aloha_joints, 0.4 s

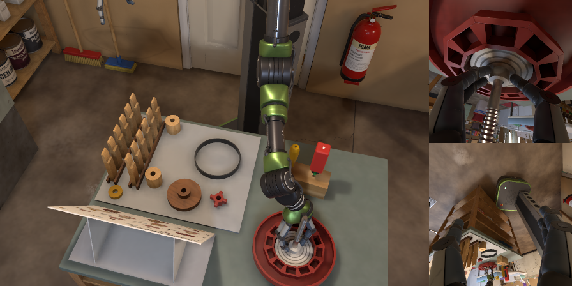R joints 40 0 114 36 -102 144, 389 -378 231, -19 25 -95, -96 -27 12, 126, tips 0 -75 146, 12 74 147, -12 74 147. L joints 58 19 58 -41 -70 -52, 327 737 57, 24 38 -89, -95 30 -12, 35, tips 0 25 144, 12 -23 146, -12 -30 147. Torso joints 837. Base. Camera 802 1046 1233, -32 -51 -80, -85 52 0
[1.005, 0.333, 1.019, -0.724, -1.219, -0.914, 0.27, 0.000, 0.025, 0.144, 0.012, -0.023, 0.146, -0.012, -0.030, 0.147, 0.690, 0.000, 1.998, 0.635, -1.786, 2.508, 1.00, 0.000, -0.075, 0.146, 0.012, 0.074, 0.147, -0.012, 0.074, 0.147, 0.837, 0.000, 0.000, 0.000]

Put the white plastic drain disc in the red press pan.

[1.006, 0.311, 1.077, -0.715, -1.245, -0.940, 0.42, 0.000, 0.039, 0.146, 0.012, -0.032, 0.146, -0.012, -0.033, 0.147, 0.690, 0.000, 1.999, 0.635, -1.787, 2.508, 1.00, 0.000, -0.075, 0.146, 0.012, 0.074, 0.147, -0.012, 0.074, 0.147, 0.837, 0.000, 0.000, 0.000]
